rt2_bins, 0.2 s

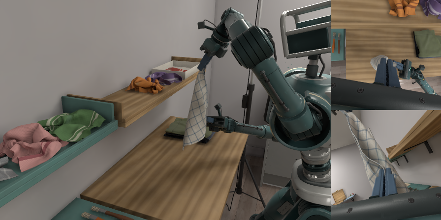R 418 -1 1073, 41 81 41, 91 -34 -24, 2. L 412 73 1313, 51 -13 -85, -25 -97 0, 2. Base. Camera 116 1093 1509, 38 -86 -33, -91 -40 1

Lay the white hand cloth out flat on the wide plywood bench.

0 138 117 130 137 142 116 247 135 129 124 128 127 124 250 128 128 128
